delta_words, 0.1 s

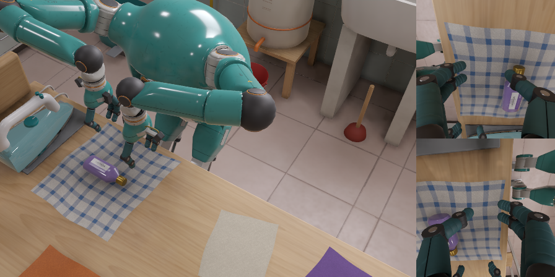R -304 983 923, 0 100 1, 57 0 82, 38, tips 0 -28 145, 12 27 147, -12 27 147. L -184 984 800, -1 100 0, -57 0 -82, 62, tips 0 40 145, 12 -39 146, -12 -39 146. Base. Camera 1052, 0 75 66, 100 0 0

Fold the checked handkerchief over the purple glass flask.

R down 1 away 1 tipaway 0 close 1t500500500i500500499m500500499 L right 3 down 2 away 1 tipaway 0 close 1t500498500i500502500m500502500 B500500500
